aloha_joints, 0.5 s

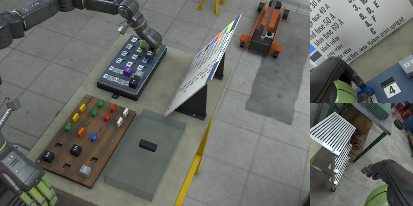R joints 114 36 -73 63 -104 94 -156, 597 -272 282, 0 0 -100, 100 0 0, 96, tips 15 -12 123, 21 106 124, 4 106 125, -13 107 122, -28 104 102. L joints 91 79 -79 82 82 -66 10, 513 527 54, -1 1 -100, -99 -11 1, 0, tips 15 -36 124, 16 -55 125, 6 -45 63, -10 -43 56, -22 -42 51. Torso joints 245. Camera 1019 -614 1138, -26 63 -73, 89 45 7
[1.586, 1.373, -1.381, 1.437, 1.429, -1.152, 0.182, 0.00, 0.015, -0.036, 0.124, 0.016, -0.055, 0.125, 0.006, -0.045, 0.063, -0.010, -0.043, 0.056, -0.022, -0.042, 0.051, 1.991, 0.633, -1.268, 1.096, -1.809, 1.636, -2.715, 1.00, 0.015, -0.012, 0.123, 0.021, 0.106, 0.124, 0.004, 0.106, 0.125, -0.013, 0.107, 0.122, -0.028, 0.104, 0.102, 0.245]

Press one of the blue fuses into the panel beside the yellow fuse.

[1.530, 1.384, -1.400, 1.437, 1.432, -1.083, 0.181, 0.00, 0.021, -0.071, 0.106, 0.024, -0.020, 0.105, 0.006, -0.045, 0.063, -0.010, -0.043, 0.056, -0.021, -0.041, 0.052, 1.991, 0.628, -1.269, 1.090, -1.810, 1.636, -2.716, 1.00, 0.015, -0.012, 0.123, 0.021, 0.106, 0.124, 0.004, 0.106, 0.125, -0.013, 0.107, 0.122, -0.028, 0.104, 0.102, 0.245]
